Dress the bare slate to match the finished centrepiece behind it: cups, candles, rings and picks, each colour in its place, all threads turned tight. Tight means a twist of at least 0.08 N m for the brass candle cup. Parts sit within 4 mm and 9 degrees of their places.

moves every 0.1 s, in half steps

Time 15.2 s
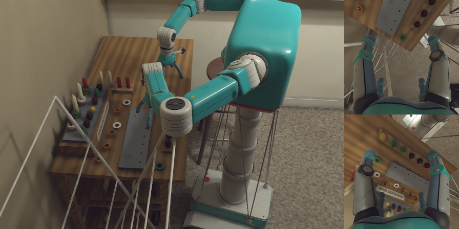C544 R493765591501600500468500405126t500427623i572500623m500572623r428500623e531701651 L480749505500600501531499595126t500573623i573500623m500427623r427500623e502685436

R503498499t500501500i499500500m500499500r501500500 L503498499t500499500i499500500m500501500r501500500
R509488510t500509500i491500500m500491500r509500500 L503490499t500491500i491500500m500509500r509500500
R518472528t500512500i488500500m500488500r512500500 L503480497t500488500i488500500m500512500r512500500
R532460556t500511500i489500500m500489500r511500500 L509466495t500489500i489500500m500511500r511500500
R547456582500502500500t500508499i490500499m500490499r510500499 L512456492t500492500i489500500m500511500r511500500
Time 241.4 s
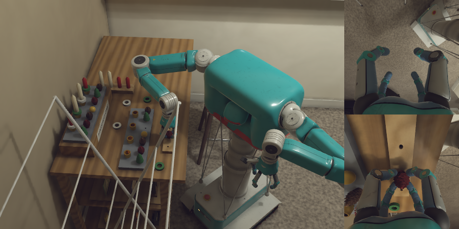C544 R494824546500600500564500423029t500479622i521500622m500521622r479500622e460768610 L585783450500600500437500578070t500542623i541500623m500459623r458500623e652747428

R499468502i479500489
R490454507t500516492i478500489m500477488r522500489
R473452516i477500488r523500488
R448460529t500517492
R421472544
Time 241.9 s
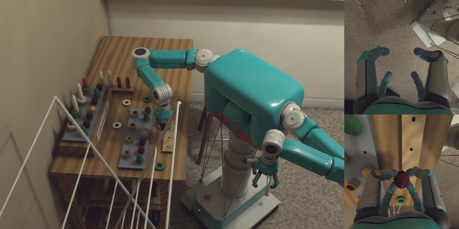C544 R486813551500600500564499423028t500479622i521500622m500521622r480500622e460761617 L585783450500600500438500578070t500542623i541500623m500459623r458500623e652747428

R409486552
R409496552
R424506543
R445512530t500516492i478499489r522499489
R469510517
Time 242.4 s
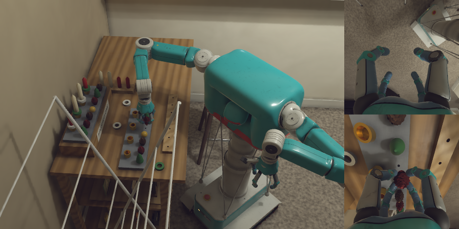C544 R465815562501600500564499423028t500479622i521500622m500521622r480500622e464757634 L585783450500600500438500578070t500542623i541500623m500459623r458500623e652747428

R488504508
hold
R502498501
hold
R502500501
R500504500
R501508498
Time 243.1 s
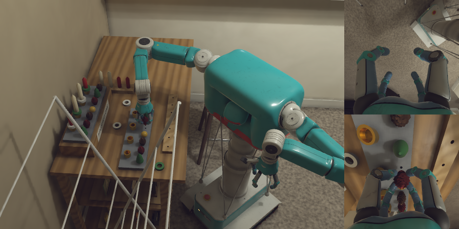C544 R465816562500600500564500423028t500479622i521500622m500521622r480500622e464757635 L585783450500600500437500578070t500542623i541500623m500459623r458500623e652747428

R501508498i478499489m500478489r521499489
R500508500
R500508500i478499489r521499489
R500508500i478499489r521499489
R500506500i478499489r521499489
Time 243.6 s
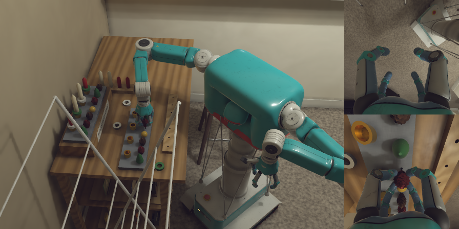C544 R464819562500600500564500423028t500479622i521500622m500521622r479500622e464759634 L585783450500600500438500578070t500542623i541500623m500459623r458500623e652747428

R502506501i478499489r521499489
R502508501i478498489r521498489
R500506500i478498489r521498490
R499504502i478498489r521498490
R499506502i478498489r521498489
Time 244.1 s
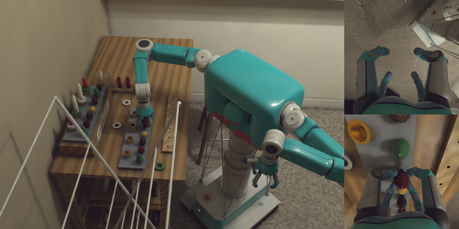C544 R464820562500600500564500423028t500479622i521500622m500521622r479500622e464760634 L585783450500600500438500578070t500542623i541500623m500459623r458500623e652747428

R500498500i478498489r522498489
Ri478498489r522498489
Ri478498489r521498489
Ri478498489r521498489
Ri478498489r521498489
Ri478498489r521498489
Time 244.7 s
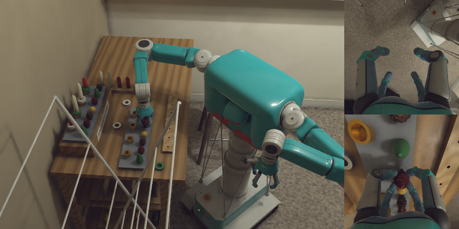C544 R464820562500600500564500423028t500479622i521500622m500521622r479500622e464760634 L585783450500600500438500578070t500542623i541500623m500459623r458500623e652747428

Ri478498489r521498489
R501500503t500517491i478498489r521498489
Ri478498489r521498489
Ri478498489r522498490
R500502500i478498489r522498489
R502500501i478498489r522498489
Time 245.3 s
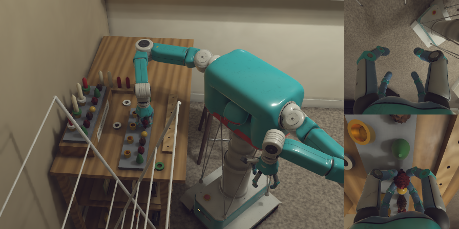C544 R464820562500600500564500423028t500479622i521500622m500521622r479500622e464760634 L585783450500600500438500578070t500542623i541500623m500459623r458500623e652747428

R501498503i478498488r522498488
R499498502i478498489r522498489
R499496502i478498489r522498489
Ri478497489r522497489
R501498503i478497489r522497489
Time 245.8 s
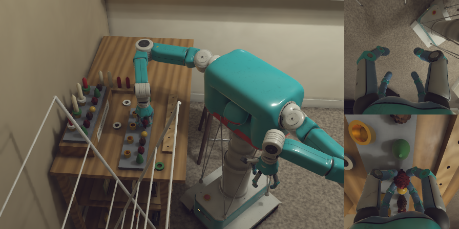C544 R464820562500600500564500423028t500479622i521500622m500521622r479500622e464760634 L585783450500600500438500578070t500542623i541500623m500459623r458500623e652747428

Ri478497489r522497489
R501500503i478497489r522497489
R501502503i478497489r522497489
R502502501i478497489r522497489
R501502498i478497489r522497489
R501502498i478497489m501478489r522497489
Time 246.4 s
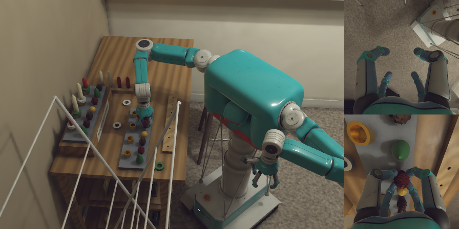C544 R464821562500600500564500423028t500479622i521500622m500521622r479500622e464760634 L585783450500600500438500578070t500542623i541500623m500459623r458500623e652747428

R500502500i478497489m501478489r521497489
R502502501i478497489m501478489r521497489
R502502501i478497489m501478489r522497489
R502502501i478497489m501477489r522497489
R500502500i478497489m501477489r522497489
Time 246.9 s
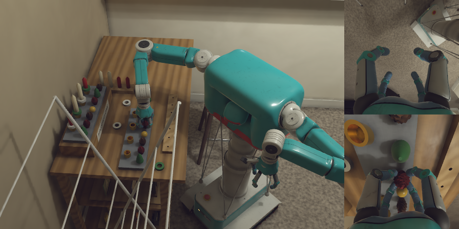C544 R464822562500600500564500423028t500479622i521500622m500521622r479500622e464761634 L585783450500600500437500578070t500542623i541500623m500459623r458500623e652747428

R500502500i478497489r522497489
R500502500i478497489m501478488r521497489
R502502501t500516492i478497489m501478488r521497489
R502502501501500503500i479497489m501478488r521497489
Ri479497489m501478489r521497489
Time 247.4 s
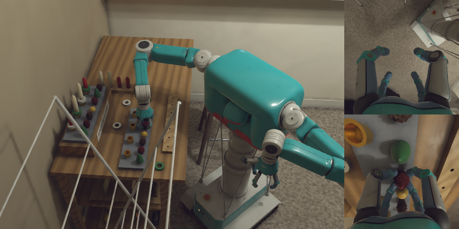C544 R464824562500600500564500423028t500479622i521500622m500521623r479500622e464761634 L585783450500600500437500578070t500542623i541500623m500459623r458500623e652747428

R500500500i479497490m501478489r521497490
R500502500i479497490m501478489r521497490
R500504500i479497490m501478489r521497490
R502504501i479497490m501478489r521497490
Ri479497490m501479489r521497490
Ri479497490m501479489r521496490
Ri479497490m501479489r520496490
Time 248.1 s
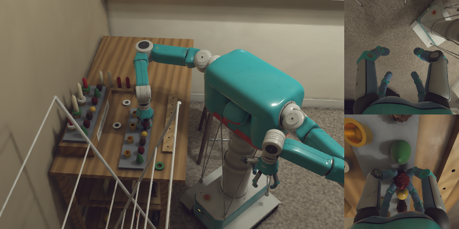C544 R464824562499600500564501423028t500479622i521500622m500521622r479500622e464762634 L585783450500600500438500578070t500542623i541500623m500459623r458500623e652747428

Ri479496489m501479489r521496489
R501502503i479496489m501479489r521496489
R500498500i479496489m501479489r521496489
Ri479496490m501479489r521496490
Ri479496489m501479489r521496489
Ri479496489m501479489r521496489
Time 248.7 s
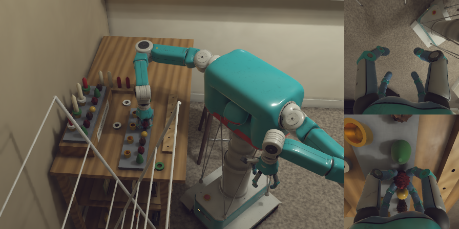C544 R464824562499600500564501423030t500478622i522500622m500522623r479500623e464762634 L585783450500600500438500578070t500542623i541500623m500459623r458500623e652747428

Ri479496489m501479489r521496489
Rt500515493i481498491m501481491r519498491
Rt500507497i491498496m501491496r509498496
Rt500499500i501500500m500501500r499500500
Rt500498500i502500500m500502500r498500500
Rt500497500i502500500m500503500r497500500
Rt500497500i503500500m500503500r497500500
Rt500490500i510500500m500510500r490500500
Rt500490500i511500500m500511500r489500500
Ri509500500r490500500
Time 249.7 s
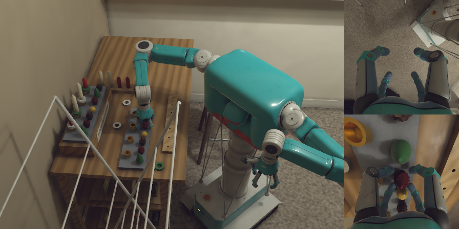C544 R464824562499600500564501423048t500468623i531500622m500530623r470500623e464762634 L585783450500600500438500578070t500542623i541500623m500459623r458500623e652747428

Rt500496500i505500500
Rm500503500
R501480503i501500501
R501456507
R502432521
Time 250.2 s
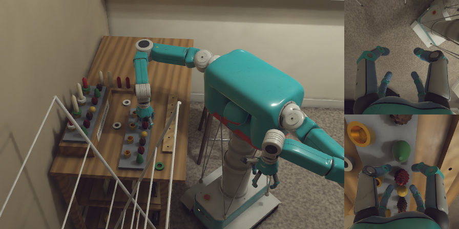C544 R464820563499600500564501423057t500465623i536500623m500535623r464500623e464759634 L585783450500600500437500578070t500542623i541500623m500459623r458500623e652747428

R501416542
R500426570
R499452596
R501482612
R501504616
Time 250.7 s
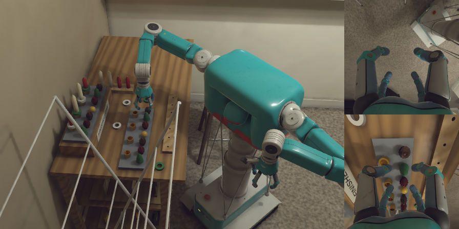C544 R464805583499600500564501423058t500465623i536500623m500536623r464500623e476744654 L585783450500600500438500578070t500542623i541500623m500459623r458500623e652747428

R499522616
R498536613
R499544607
R499548600498500499500
R499544581
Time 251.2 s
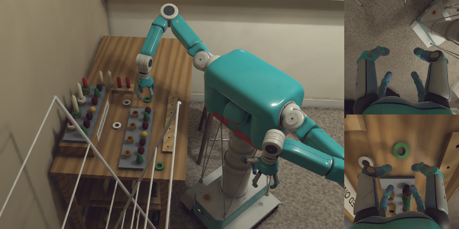C544 R463815613500600500564500423058t500465623i536500623m500536623r464500623e497727668 L585783450500600500437500578070t500542623i541500623m500459623r458500623e652747428

R498536554
R499522528
R500508511
hold
hold
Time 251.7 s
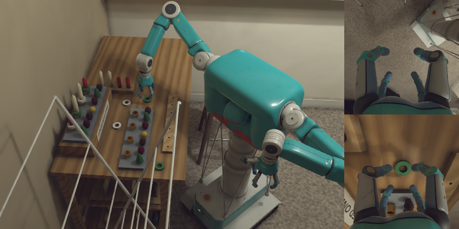C544 R463821621499600499564500423058t500465623i536500623m500536623r464500623e499725668 L585783450500600500438500578070t500542623i541500623m500459623r458500623e652747428

R505520502
R509542504
R505546504
R501540503
R502522501
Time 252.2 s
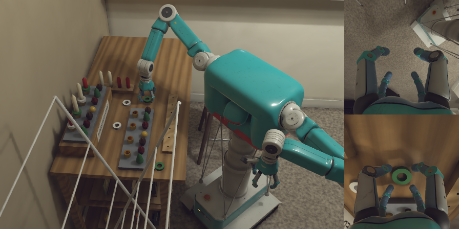C544 R464830621500600500564500423058t500465623i536500623m500536623r464500623e495730667 L585783450500600500438500578070t500542623i541500623m500459623r458500623e652747428

hold
hold
hold
Rt500503501i496500500m500497501r504500501
Rt500511501i488500500m500489501r511500501
Rt500511500m500488500r511500500
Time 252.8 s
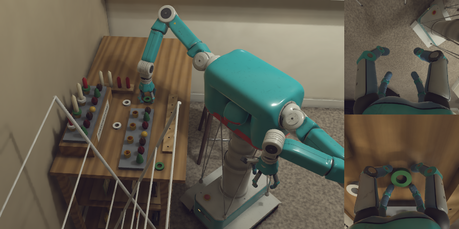C544 R464831621500600500564500423052t500468624i532500623m500533624r468500624e494730667 L585783450500600500437500578070t500542623i541500623m500459623r458500623e652747428

Rt500505498i492500498m500492498r508500498
Rt500503500i497500500m500496500r504500500
Rt500506499i493500498m500493498r507500498
Rt500512497i485500495m500486495r515500495
Rt500517492i477500489m500477489r523500489
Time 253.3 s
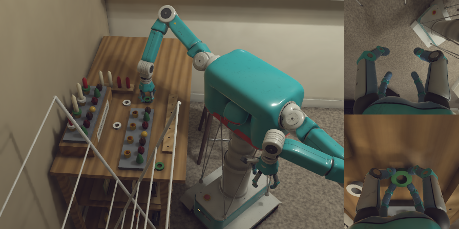C544 R464831621500600500564500423037t500475623i525500623m500525623r475500623e494730667 L585783450500600500438500578070t500542623i541500623m500459623r458500623e652747428

R500494500t500514493i480500491m500480491r520500491
R498476495501504498500t500511495i484500493m500484493r516500493
R495454482501510498500t500510496i486500494m500486494r514500494
R484438456500524500500m500486495r513500495
R475430428500538500500
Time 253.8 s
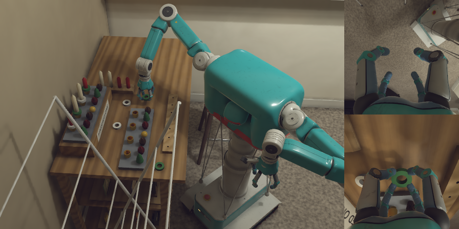C544 R462823616500600500557500418036t500476623i525500623m500525623r475500623e495729667 L585783450500600500437500578070t500542623i541500623m500459623r458500623e652747428

R469432412500548500500t500510496
R465438406500552500500
R465446401500552500500
R468456405500550500500e427556442
R474472425500542500500e444538444
